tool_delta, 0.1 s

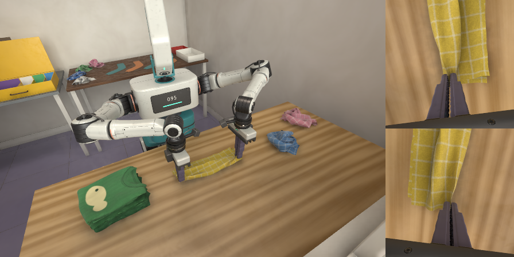R -84 609 504, -1 100 1, 41 1 -91, 2. L 173 611 624, 0 100 0, -41 0 91, 4. Base. Camera 1450, -3 59 81, 100 6 0

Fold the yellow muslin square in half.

R501512512500500500498 L500489512500500500497 B500500500
